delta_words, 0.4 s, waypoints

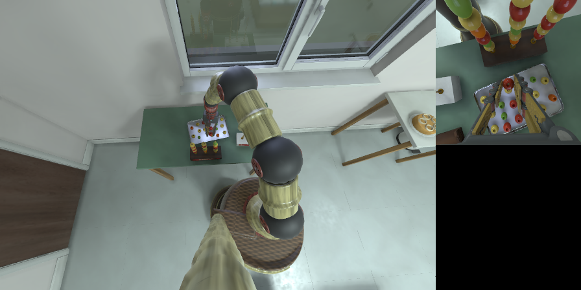R -46 963 457, -5 97 -26, -99 -1 13, 28. Base. Camera 1083, 0 93 36, 100 0 0

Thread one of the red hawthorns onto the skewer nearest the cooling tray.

R right 72 up 75 near 16 tipnear 1 tipright 1 close 4 B500500500
